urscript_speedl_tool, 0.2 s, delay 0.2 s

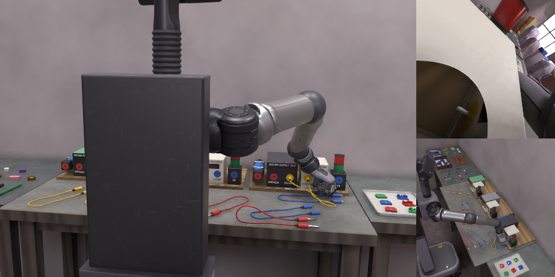R 407 471 1413, 5 98 17, 96 0 -28, 0, tips 14 33 90, 16 42 91, 6 37 57, -8 35 50. Base. Camera 469, 0 19 98, 100 -1 0

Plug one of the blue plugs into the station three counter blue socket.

speedl(in_tool([-0.023, 0.001, -0.003, 0.00, 0.00, 0.00]), a=5)
rq_move(255)
set_thumb([0.000, 0.000, 0.000])
set_index([0.000, 0.000, 0.000])
set_middle([0.000, 0.000, 0.000])
set_ring([0.000, 0.000, 0.000])
set_base([0.000, 0.000, 0.00])
